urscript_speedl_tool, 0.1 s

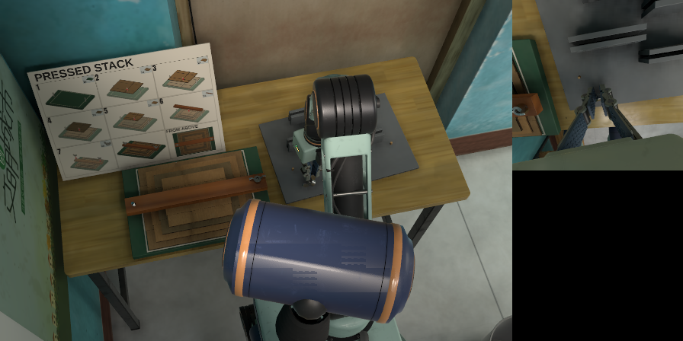R 144 1371 692, 0 100 -1, 92 0 39, 11. Camera 2163, 0 89 45, 100 0 0

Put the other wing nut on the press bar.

speedl(in_tool([0.000, 0.000, -0.090, 0.00, 0.00, 0.00]), a=5)
rq_move(254)
